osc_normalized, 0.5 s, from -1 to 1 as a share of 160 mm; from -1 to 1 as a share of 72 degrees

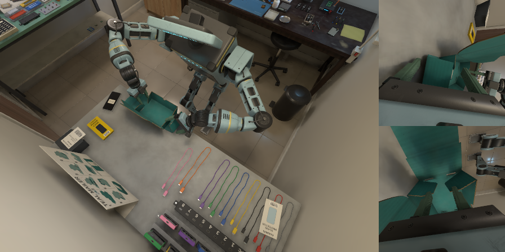R 499 -127 926, 0 26 -97, -100 -4 -1, 49. L 526 129 908, 42 -68 -60, 3 -65 76, 100. Base. Camera 840 504 1883, -34 -27 -90, -61 79 -1

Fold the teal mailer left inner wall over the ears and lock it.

[-0.003, 0.019, -0.019, 0.000, -0.005, 0.006, 0.08, 0.010, -0.110, 0.032, 0.027, -0.005, 0.010, -0.83, 0.000, 0.000, 0.000]
